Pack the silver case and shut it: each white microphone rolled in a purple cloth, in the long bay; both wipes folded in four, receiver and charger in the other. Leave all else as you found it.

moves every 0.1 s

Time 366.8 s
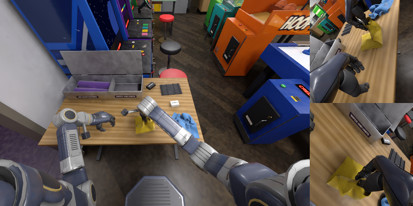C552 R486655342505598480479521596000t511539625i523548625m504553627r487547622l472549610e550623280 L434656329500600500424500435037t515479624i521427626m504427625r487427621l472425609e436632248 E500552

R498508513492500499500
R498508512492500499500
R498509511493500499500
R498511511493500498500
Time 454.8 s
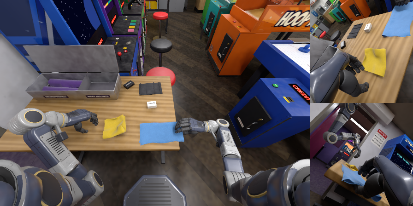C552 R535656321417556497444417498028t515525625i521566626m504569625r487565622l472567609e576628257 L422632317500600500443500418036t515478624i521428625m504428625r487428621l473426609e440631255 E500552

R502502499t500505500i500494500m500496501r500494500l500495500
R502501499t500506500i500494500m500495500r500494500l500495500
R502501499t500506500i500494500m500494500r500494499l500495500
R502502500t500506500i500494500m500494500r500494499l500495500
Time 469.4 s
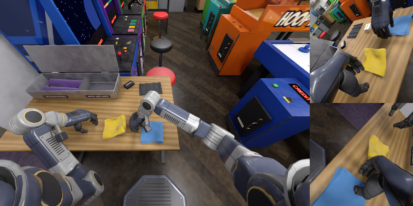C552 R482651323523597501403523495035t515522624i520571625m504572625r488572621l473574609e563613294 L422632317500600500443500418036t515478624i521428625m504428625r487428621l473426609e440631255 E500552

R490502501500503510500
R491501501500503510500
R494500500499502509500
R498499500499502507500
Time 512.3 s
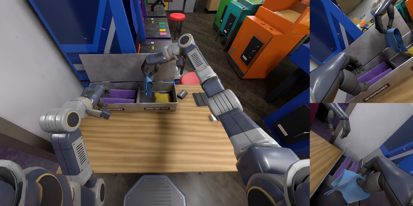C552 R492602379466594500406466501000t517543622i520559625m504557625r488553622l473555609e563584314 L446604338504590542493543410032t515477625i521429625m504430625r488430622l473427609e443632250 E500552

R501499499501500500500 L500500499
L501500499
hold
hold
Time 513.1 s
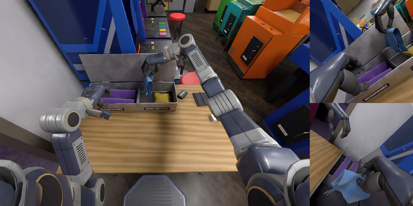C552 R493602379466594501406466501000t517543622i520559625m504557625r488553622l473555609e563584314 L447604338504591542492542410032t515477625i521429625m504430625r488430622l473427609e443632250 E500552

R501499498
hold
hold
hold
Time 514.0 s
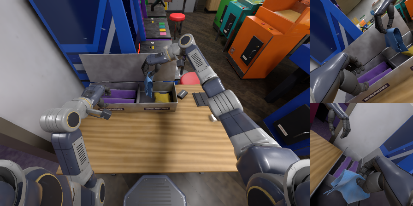C552 R493602379466594501406466501000t517543622i520559625m504557625r488553622l473555609e563584314 L447604338504591542492542410032t515477625i521429625m504430625r488430622l473427609e444632250 E500552

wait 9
R499503499
R498507499500500499500
R496511500
R495513501500500499500
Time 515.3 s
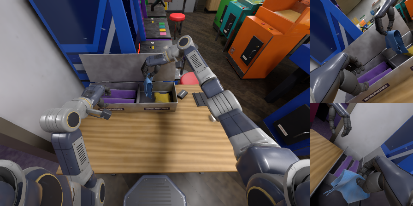C552 R492605379467594501406467501000t517543622i520559625m504557625r488553622l473555609e562585314 L447604338504591542492542410032t515477625i521429625m504430625r488430622l473427609e444632250 E500552

R494514500500500499500
R494514499500500499500
R493513499500500498500
R493512500
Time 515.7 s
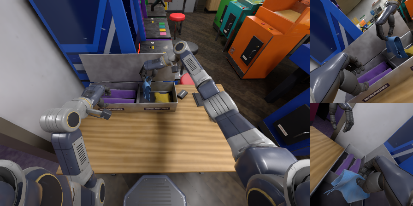C552 R490610379468595500405468501000t517543622i520559625m504557625r488553622l473555609e559586313 L447604338504591542492542410032t515477625i521429625m504430625r488430622l473427609e444632250 E500552

R492512499
R491512499500500499500
R490511499
R489511498
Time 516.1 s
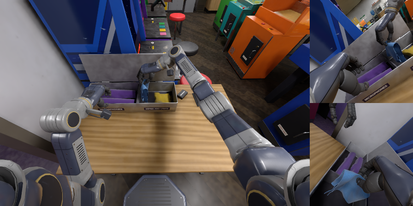C552 R485617380470595500405470501000t517543622i520559625m504557625r488553622l473555609e556586313 L447604338504591542492542410032t515477625i521429625m504430625r488430622l473427609e444632250 E500552

R490511498501500499500
R490511498
R492510499
R493509499500500499500
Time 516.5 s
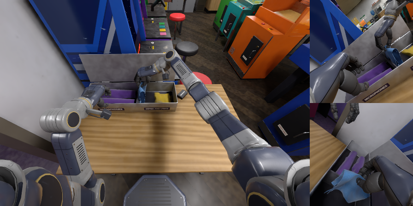C552 R481622379471596500404471501000t517543622i520559625m504557625r488553622l473555609e552587313 L447604338504591542492542410032t515477625i521429625m504430625r488430622l473427609e444632250 E500552

R495507499
R497505498500500499500
hold
hold
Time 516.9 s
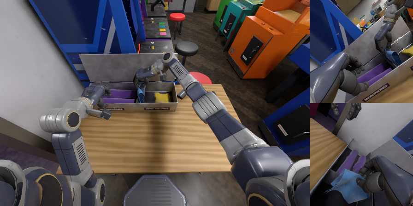C552 R479625379472596500404472501000t517543622i520559625m504557625r488553622l473555609e550587313 L447604338504591542492542410032t515477625i521429625m504430625r488430622l473427609e444632250 E500552

hold
hold
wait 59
R503500499
R507502499500500499500
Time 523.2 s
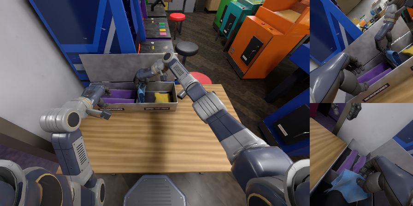C552 R480625380472596500404472501000t517543622i520559625m504557625r488553622l473555609e551587313 L447604338504591542492542410032t515477625i521429625m504430625r488430622l473427609e444632250 E500552

R510504498
R512504498500500499500
R513505499
R513506499500500499500
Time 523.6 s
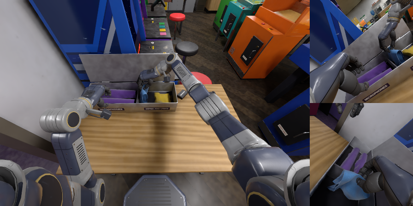C552 R485627380474597500403474501000t517543622i520559625m504557625r488553622l473555609e553588313 L447604338504591542492542410032t515477625i521429625m504430625r488430622l473427609e444632250 E500552

R512507499500500499500
R512508499500500498500e507499499
R512508499
R511508499500500499500
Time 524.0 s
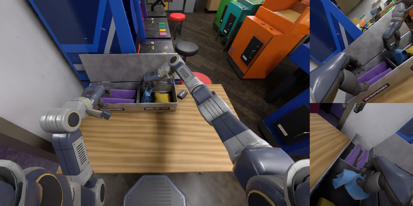C552 R490631380476597500403476501000t517543622i520559625m504557625r488553622l473555609e556589312 L447604338504591542492542410032t515477625i521429625m504430625r488430622l473427609e444632250 E500552

R511509498500500499500
R510509498500500498500
R510509499
R510510499500500499500
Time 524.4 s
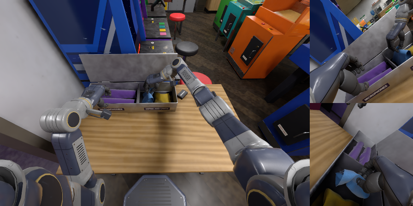C552 R494635380478598500402478501000t517543622i520559625m504557625r488553622l473555609e558591312 L447604338504591542492542410032t515477625i521429625m504430625r488430622l473427609e444632250 E500552

R510510498500500498500
R510509498
R510508499501500498500
R510509499
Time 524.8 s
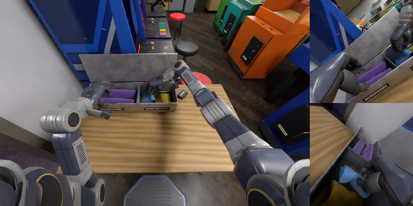C552 R499640380481598500402481501000t517543622i520559625m504557625r488553622l473555609e559592311 L447604338504591542492542410032t515477625i521429625m504430625r488430622l473427609e444632250 E500552

R509508499500500499500
R508507499500500499500
R506504499500500498500
R504503498
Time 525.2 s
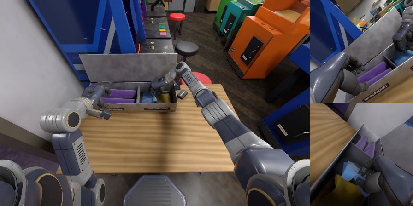C552 R502643380483598500402483501000t517543622i520559625m504557625r488553622l473555609e560592310 L447604338504591542492542410032t515477625i521429625m504430625r488430622l473427609e444632250 E500552

R502501498
hold
hold
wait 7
R502500499
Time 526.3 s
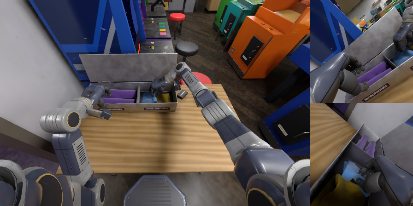C552 R502643380483599500401483501000t517543622i520559625m504557625r488553622l473555609e560593310 L447604338504591542492542410032t515477625i521429625m504430625r488430622l473427609e444632250 E500552

R504501499
R505502499
R507504498500500499500
R507505498
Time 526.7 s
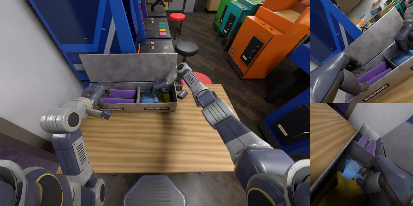C552 R504645380483599500401483501000t517543622i520559625m504557625r488553622l473555609e561593310 L447604338504591542492542410032t515477625i521429625m504430625r488430622l473427609e444632250 E500552

R507505499500500499500
R506505499
R506505499500500499500
R505505498
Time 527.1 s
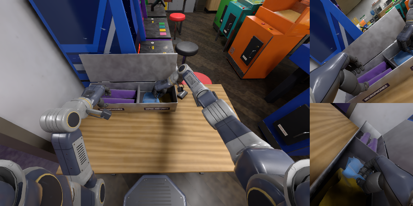C552 R507648380485599500401485501000t517543622i520559625m504557625r488553622l473555609e561593310 L447604338504591542492542410032t515477625i521429625m504430625r488430622l473427609e444632250 E500552

R504504498501500499500
R503504498
R502502499500500499500
R501501499
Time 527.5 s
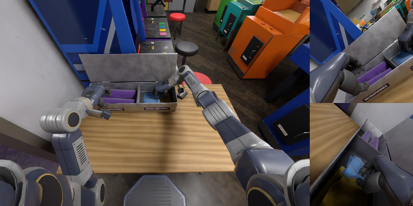C552 R508649380486599500401486501000t517543622i520559625m504557625r488553622l473555609e561593310 L447604338504591542492542410032t515477625i521429625m504430625r488430622l473427609e444632250 E500552

hold
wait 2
Rt500514494i500489496m501496498r500502500l500502500
R501499498t499501499i500498499m501503500r500508500l499508501
Rt498485502i501508500m500511501r500516500l499515501
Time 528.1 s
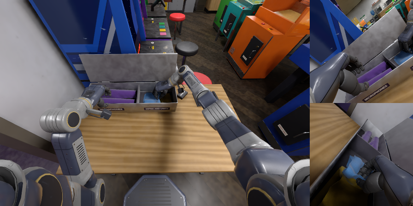C552 R508649380486599500401486501002t517542622i521559625m504560625r488558622l472560610e561593310 L447604338504591542492542410032t515477625i521429625m504430625r488430622l473427609e444632250 E500552

Rt498480502i500512500m500513501r500512500l500515500
Rt499481501i500513500m500510500r500508499
Ri500506500r500506499l501506499
Rt500497500
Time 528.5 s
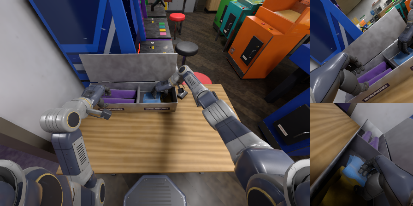C552 R508649380486599500401486501034t515522624i521572625m504571625r488570621l472573609e561594310 L447604338504591542492542410032t515477625i521429625m504430625r488430622l473427609e444632250 E500552

Rr500503500
hold
hold
R501499499
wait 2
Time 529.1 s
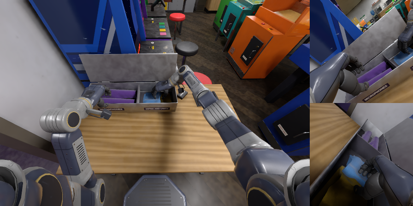C552 R509649380486599500401486501034t515522624i521571625m504571625r488572621l473574609e561593310 L447604338504591542492542410032t515477625i521429625m504430625r488430622l473427609e444632250 E500552

hold
hold
R501499498
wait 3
R500494499
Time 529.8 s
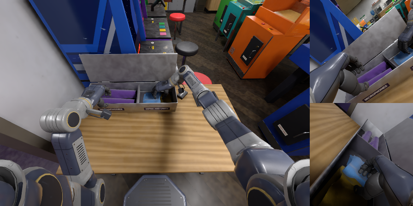C552 R509649380486599500401486501034t515522624i521571625m504571625r488572621l473574609e561594310 L447604338504591542492542410032t515477625i521429625m504430625r488430622l473427609e444632250 E500552

R501489499
R502483499500501501500
R502480498
R503478498500502502500
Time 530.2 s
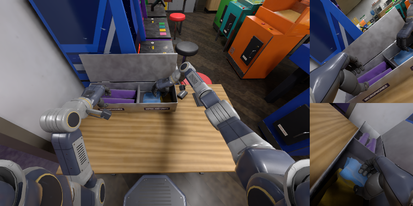C552 R509643380485599500401485502034t515522624i521571625m504571625r488572621l473574609e564593309 L447604338504591542492542410032t515477625i521429625m504430625r488430622l473427609e444632250 E500552

R503477498501503502500e513499499
R504478499500504502500
R504478499500505502500
R505478500500505502500
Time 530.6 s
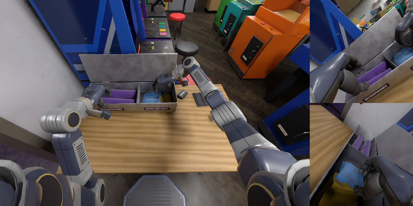C552 R511633380482598501402482508034t515522624i521571625m504571625r488572621l473574609e569594308 L447604338504591542492542410032t515477625i521429625m504430625r488430622l473427609e444632250 E500552

R507479500500505502500
R506481500500504502500
R506484499500504501500
R505487499500503501500
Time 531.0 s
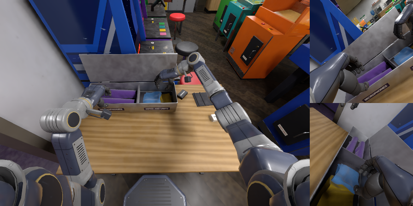C552 R513625380480598503403480514034t515522624i521571625m504571625r488572621l473574609e573594307 L447604338504591542492542410032t515477625i521429625m504430625r488430622l473427609e444632250 E500552

R504491500500502501500
R501495500
hold
hold
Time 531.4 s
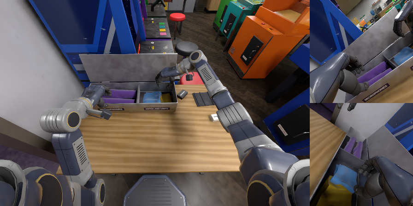C552 R514623381479598503404479516034t515522624i521571625m504571625r488572621l473574609e574594307 L447604338504591542492542410032t515477625i521429625m504430625r488430622l473427609e444632250 E500552

hold
hold
R506498499500502500500t500495500i500504500m500505500r500505500l500504500
R513496501500505500500t500487500i500513500m500513500r500513500l500513500
R520494503501508500500
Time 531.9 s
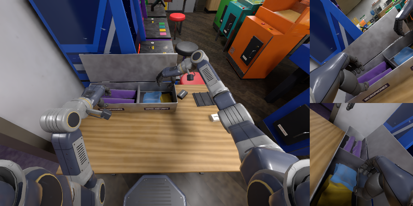C552 R516623381480598503404479518039t515520624i521574625m504574625r488575621l473577609e576594306 L447604338504591542492542410032t515477625i521429625m504430625r488430622l473427609e444632250 E500552

R525494505501510500500l500507500
R527496506500511500500
R527498506500511500500
R526498505500511500500e514501493
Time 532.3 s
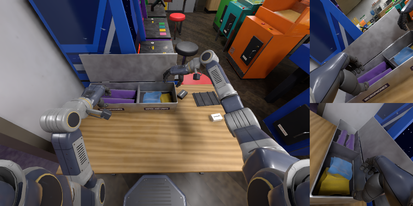C552 R528621384480598508408479534060t515510624i521584625m504584625r488585621l472587609e581596303 L447604338504591542492542410032t515477625i521429625m504430625r488430622l473427609e443632250 E500552

R526499506500511500500
R528501507499510499500
R530503508499510498500
R530506509499510498500
